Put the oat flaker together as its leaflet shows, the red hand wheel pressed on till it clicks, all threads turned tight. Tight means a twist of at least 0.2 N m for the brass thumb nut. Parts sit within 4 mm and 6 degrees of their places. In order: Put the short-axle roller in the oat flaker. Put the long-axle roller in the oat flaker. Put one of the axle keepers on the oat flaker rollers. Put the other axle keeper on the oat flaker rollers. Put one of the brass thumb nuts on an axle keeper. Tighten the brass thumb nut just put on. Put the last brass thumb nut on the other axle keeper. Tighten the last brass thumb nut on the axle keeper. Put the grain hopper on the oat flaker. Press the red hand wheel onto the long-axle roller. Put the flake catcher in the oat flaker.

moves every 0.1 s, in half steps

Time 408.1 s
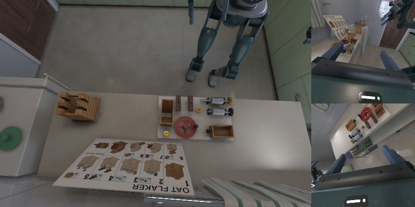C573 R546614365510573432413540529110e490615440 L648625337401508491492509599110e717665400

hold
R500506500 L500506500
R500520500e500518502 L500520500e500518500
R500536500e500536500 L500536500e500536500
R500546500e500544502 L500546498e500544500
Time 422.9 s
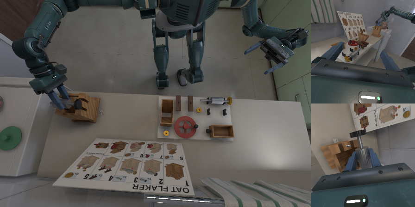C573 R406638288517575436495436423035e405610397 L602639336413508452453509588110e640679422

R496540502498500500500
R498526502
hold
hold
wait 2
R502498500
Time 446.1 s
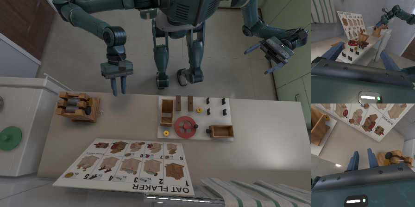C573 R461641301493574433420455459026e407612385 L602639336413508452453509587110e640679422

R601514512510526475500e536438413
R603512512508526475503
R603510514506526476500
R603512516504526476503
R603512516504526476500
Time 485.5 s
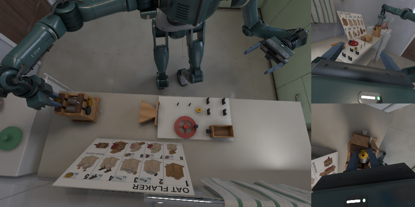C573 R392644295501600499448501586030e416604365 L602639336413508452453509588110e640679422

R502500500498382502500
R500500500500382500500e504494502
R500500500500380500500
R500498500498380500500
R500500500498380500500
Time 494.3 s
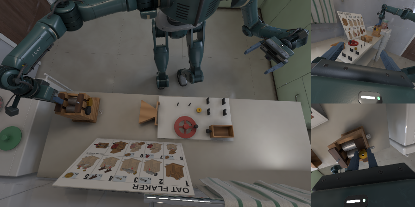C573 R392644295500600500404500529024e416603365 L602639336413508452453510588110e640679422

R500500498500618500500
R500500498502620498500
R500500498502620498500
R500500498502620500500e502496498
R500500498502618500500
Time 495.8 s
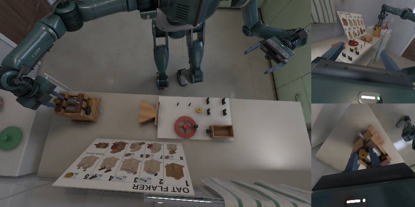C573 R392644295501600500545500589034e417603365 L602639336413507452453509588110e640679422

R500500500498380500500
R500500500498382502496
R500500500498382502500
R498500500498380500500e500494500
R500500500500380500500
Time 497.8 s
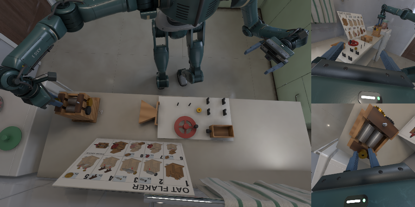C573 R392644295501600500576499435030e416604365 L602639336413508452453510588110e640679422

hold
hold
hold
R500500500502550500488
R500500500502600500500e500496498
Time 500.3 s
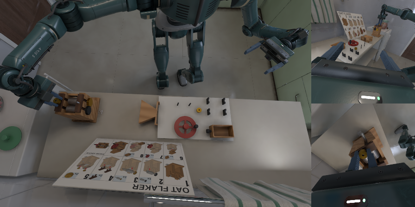C573 R392644295500600499550501587022e416604365 L602639336413507452453510588110e640679422

R500500500502620498500
R500500500502602498510
R500500500500518500500
R500500498500430500506
R500500500500390500500e502494498
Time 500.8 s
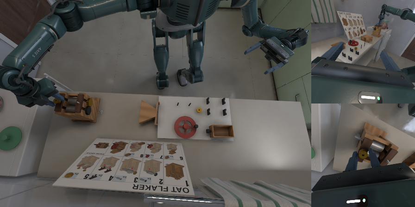C573 R392644295500600499579501561032e416604365 L602639336413508452453509588110e640679422

R500500500500382500500
R500500500498382500500
R500502500498380500500
R500500502500380500500
R500500500500380500500
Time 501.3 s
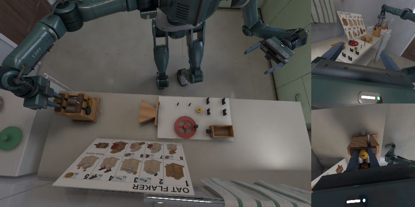C573 R392644295500600500480500598029e416604365 L602639336413508452453509588110e640679422

R500500500498380500500
R500500500498382500500
R500500500498382500500e500496500
R500500500498380502500
R500498500498380500500
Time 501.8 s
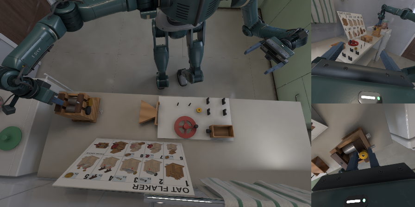C573 R392644295500600500403500524029e416604365 L602639336413508452453510588110e640679422

R500500500498382500500
R500502500498382500500
R500500500498380500500
R500500500498380500500e502492502
R500500500498380502500
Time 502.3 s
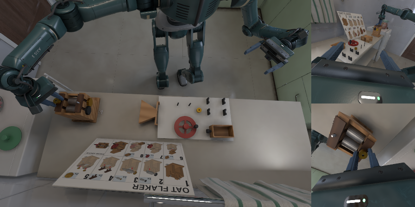C573 R392644295501600499436500423029e416603365 L602639336413508452453509588110e640679422

R500498500498380502500
R500500500500382500500
R500502500500382500500
R500500500498382500500
R500500500498382500500
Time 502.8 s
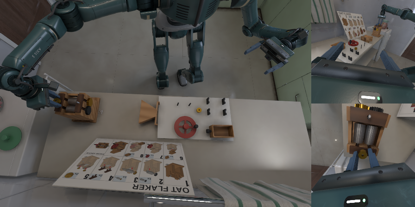C573 R392644295501600499542499409029e416604365 L602639336413507452453509588110e640679422

R500500500500388502500
R500500500500430502500
R500500500500476500500
hold
hold
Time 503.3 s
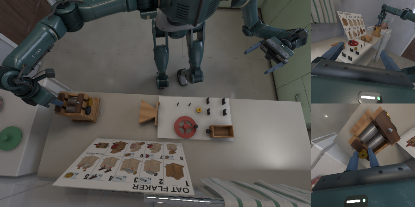C573 R392644295500600500583500444029e416604365 L602639336413508452453509588110e640679422

R500500500500500500482
hold
hold
hold
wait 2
R500500500500508500500
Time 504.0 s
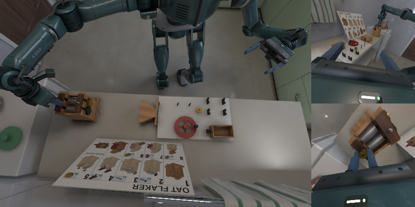C573 R392644295500600500583500444023e416604365 L602639336413508452453509588110e640679422

R500500500500546500500
R500500500500586500500
R500500500502604500500e502494502
R502500500502608498500
R502500500502608498500
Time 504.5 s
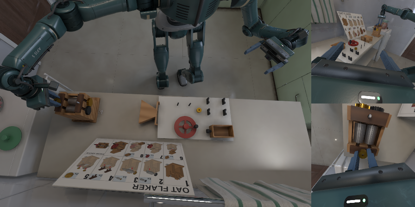C573 R392644295500600500523500403023e416603365 L602639336413508452453510588110e640679422

R502500500502608500500
R500500500502608500500
R500500498502610500500
R500500498502610500500
R500500498500608500500
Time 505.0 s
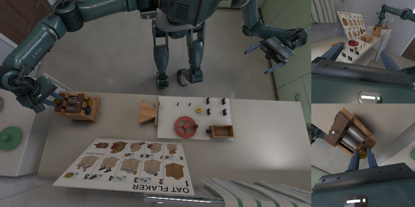C573 R392644295500600500428500430023e416604365 L602639336413507452453509588110e640679422

R500500498500608498500
R500500498500608498500e500494498
R500500498500610500500
R500500498500610500500
R500500498502608500500
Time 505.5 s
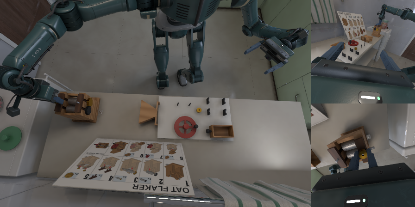C573 R392644295500600499403500525023e416604365 L602639336413508452453510588110e640679422

R500500498502608498500
R500500498500610500500
R500500498500610500500
R500500498500608500500e500496500
R500500498502608500500
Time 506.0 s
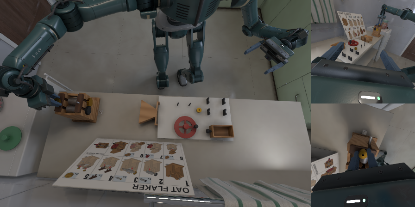C573 R392644295500600499471501596023e416604365 L602639336413507452453509588110e640679422

R500500498502608500500
R500500500502608500500
R500500500502610500500
R500500500502610500500
R500500500502610498500e502496496
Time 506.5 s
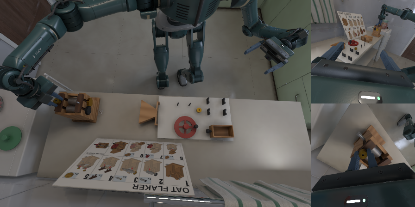C573 R392644295500600500566500575024e416604365 L602639336413508452453510588110e640679422

R500500500502606498500
R500500500500462500500
hold
hold
hold
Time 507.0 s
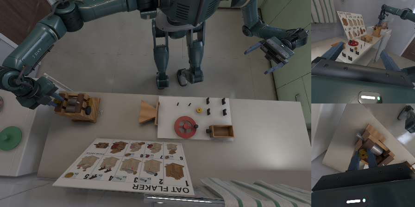C573 R392644295500600500569500573022e416604365 L602639336413507452453509588110e640679422

hold
R500500500500524500500
R500500500500546500500
R500500500500552500500
R500500500500550500500
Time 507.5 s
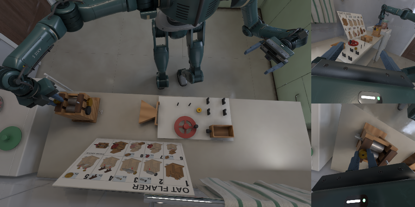C573 R392644295500600500585500552022e416604365 L602639336413508452453509588110e640679422

R500500500500532500500
hold
hold
R500500502500502500513
hold
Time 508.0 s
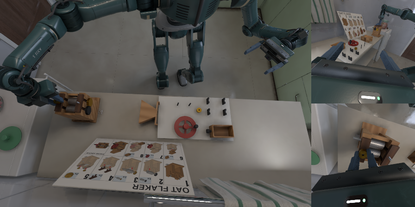C573 R392644295500600499591500541022e416604365 L602639336413508452453509588110e640679422

hold
hold
R500498498
R500484500
R504466500
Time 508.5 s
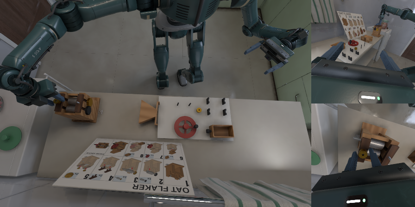C573 R392643295500600499592500540035e416604365 L602639336413508452453509588110e640679422

R522454500498492498500
R546452500496482496500
R574474503492468495500
R594504503491456493500
R604518504489448493500
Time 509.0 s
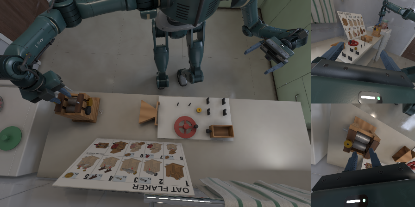C573 R408636295504600495580500560035e414603369 L602639336413507452453509588110e640679422

R608520502486442495500
R608518502484436495500
R608518502484432497500
R606520502482428498500
R606520502480424500500
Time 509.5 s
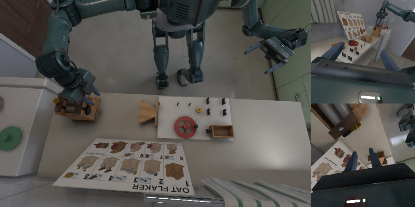C573 R437641296512598485532510594035e411607373 L602639336413508452453509588110e640679422

R606518502478422500500e500500500
R608518502476420502500e505494490
R608518502473418506500
R606518502473420508500
R604518504471420509500
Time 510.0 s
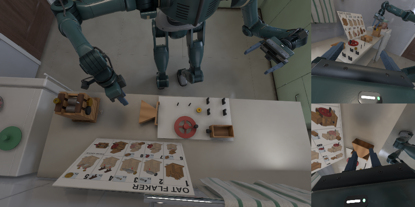C573 R466646296522595477458531586035e413607370 L602639336413508452453509588110e640679422

R606516502469420511500
R604516502469422511500
R604518502467424513500e523488464
R604518502464426515500e530486459
R604514502464428515500
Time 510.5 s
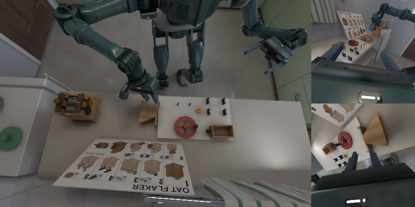C573 R495650296530590468411539523035e419605360 L602639336413508452453509588110e640679422

R606516502466432515500
R604516502466436515500
R604516504464440515500
R604516502464444515500
R602520502467450513500e565496448
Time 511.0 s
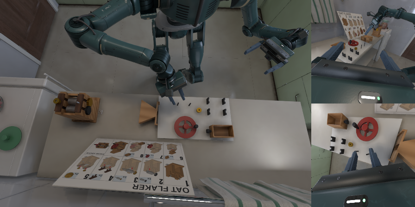C573 R524655297539583460412520457035e433605345 L602639336413508452453510587110e640679422

R600526499469456511500e569498450
R587542492473462511500
R572556487479468512500
R550556485487482507500
R527542487
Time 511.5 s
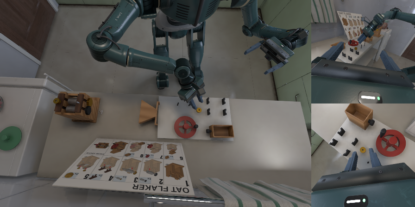C573 R546666295544578456431498428035e450608334 L602639336413508452453509588110e640679422

R511524493500500500500
hold
hold
hold
hold
R502514496
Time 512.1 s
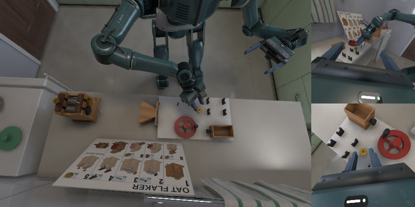C573 R548669294544578456431498428035e452610333 L602639336413508452453509588110e640679422

R507526495
R509536495
R509540495500500498500e511520495
R509538493e511516495
R507532493
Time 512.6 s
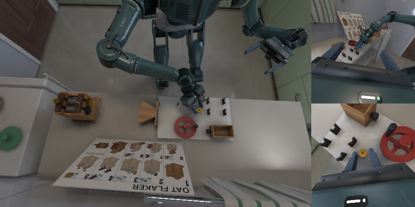C573 R550679292544578456431499428035e455615332 L602639336413508452453509588110e640679422

R504518496
hold
hold
R500500500500500500478
hold
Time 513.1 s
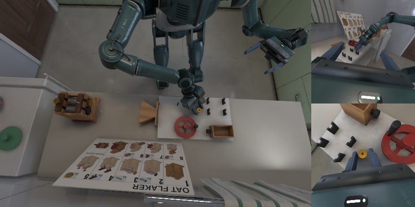C573 R550681292544578456431499428030e456617331 L602639336413508452453510588110e640679422

hold
hold
hold
hold
R500484500
R498464500
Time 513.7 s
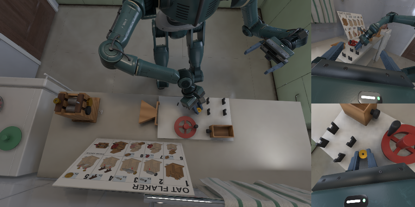C573 R550680292544578456431499428022e456616331 L602639336413508452453509588110e640679422

R492438501
R482422502
R464416503500504500500e462446521
R444420501500508502500e453450528
R426434499500516500500e440466537
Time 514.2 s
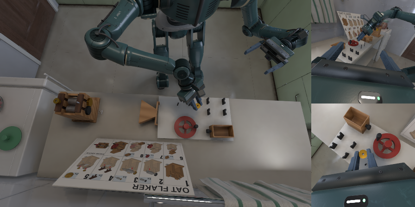C573 R542660292543578454428499430022e447605336 L602639336413507452453509588110e640679422

R412452498500524500500
R402466497500528500500
R398472496500532500500
R396476496500534502500
R394478496500534502500e445496553
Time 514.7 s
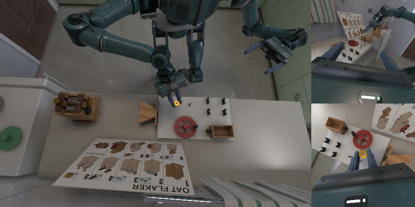C573 R516650292530578444412499452022e430603349 L602639336413507452453509588110e640679422

R396478496502532500500
R396478496500532500500
R396478498500534502500
R396476498500534502500
R396476498500534500500
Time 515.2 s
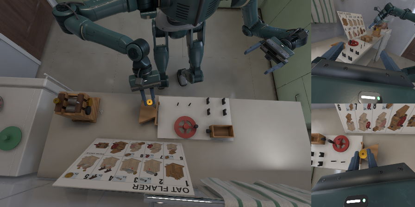C573 R487643291511578438402499482022e417605364 L602639336413507452453509588110e640679422

R396476498500534500500
R394476498500534500500
R396478498500532500500
R396478500500532502500
R396476500500534502500
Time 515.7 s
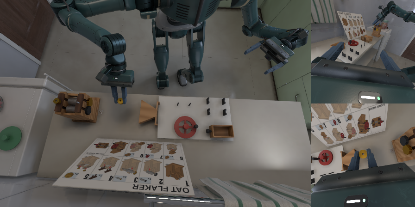C573 R458637291492578438401500513022e410609377 L602639336413507452453509588110e640679422

R396476500500534500500
R396478500500532500500
R395484502500526500500
R397490502500520500500
R399498505500512502500
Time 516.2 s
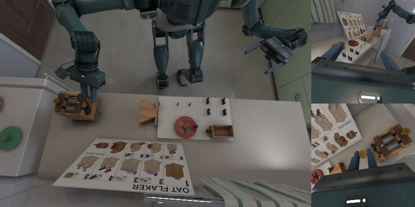C573 R429632292476578442408500539022e407612386 L602639336413507452453509588110e640679422

R407508505
R433520504
R462528502498500500500
R484520500
hold
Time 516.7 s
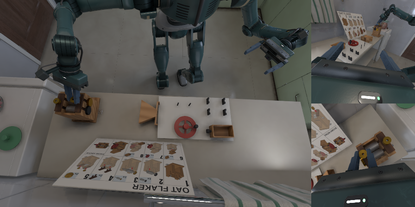C573 R413637293475578442408500540022e405616393 L602639336413508452453509588110e640679422

R502502500
hold
hold
hold
R502502498
R502506496
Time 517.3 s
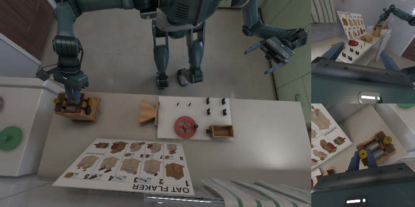C573 R414638293475578442408500540022e405616393 L602639336413508452453509588110e640679422

R500508496500502500500
R498510498500506500500
R500510500500512500500
R500508502500524500500
R500508502500530500500
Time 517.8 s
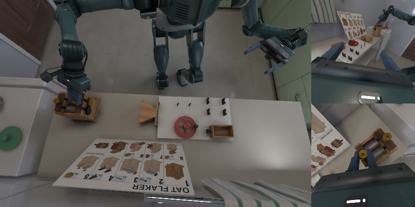C573 R413640292467578446415500552022e405615391 L602639336413508452453509588110e640679422

R498510500500532500500
R498510500500530500500
R500510500500530500500
R500508500500522500500
R500510500
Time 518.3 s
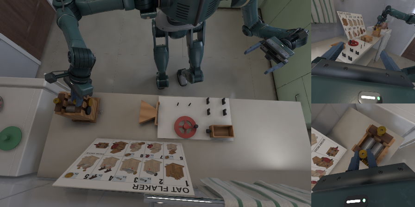C573 R413642293455577456430500572022e407613384 L602639336413507452453510588110e640679422

R500514500
R500518500
R500520500502500498500
R500502498502500498500
hold
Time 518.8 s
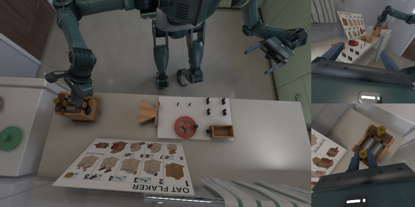C573 R413642293454577456431500572022e407613384 L602639336413508452453509588110e639679422

hold
hold
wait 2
R502502498502498498510
R502502498502498498509
hold
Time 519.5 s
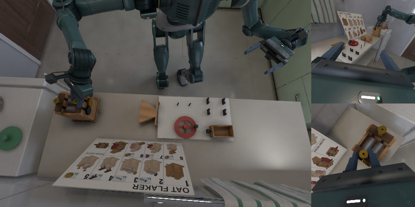C573 R413642292455578456430500572031e407613384 L602639336413508452453509588110e640679422

hold
R500500500510488501500
R500502500533456507500
R500504502553430511500
R502504502557418509500
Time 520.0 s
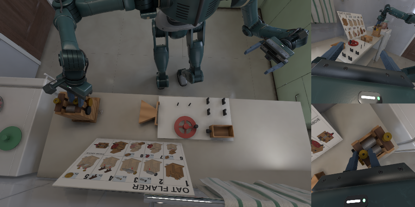C573 R413643293465587465410480539031e408612381 L602639336413508452453510588110e640679422

R502502500556414505500
R502502500550410503500
R502502502544406498500
R502502502541404494500
R502500502537404489500e518482463
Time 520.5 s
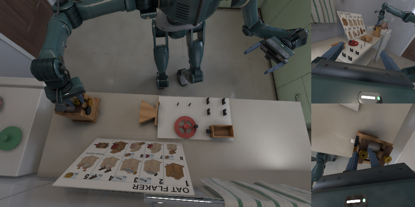C573 R414643293488598487416483448031e411610373 L602639336413508452453510587110e640679422

R502500500534404485500
R502498500526404484500
R500502502513402491500
R500502502502402498500
R500500500500404502500
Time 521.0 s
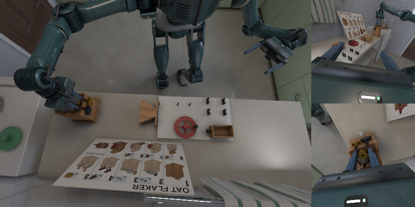C573 R414643293500600500490500400031e415607366 L602639336413508452453509588110e639679422

R500498500498404502500
R500500500498404500500
R498500500500402500500e502492500
R500500498500402500500
R502498500500404500500
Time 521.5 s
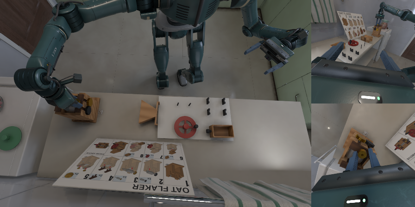C573 R414643293500600500573500432031e415607366 L602639336413507452453509588110e640679422

R500500502500404500500
R498502500500418500500
R498500500500456500500
R500500500
hold
R500500500500500500500
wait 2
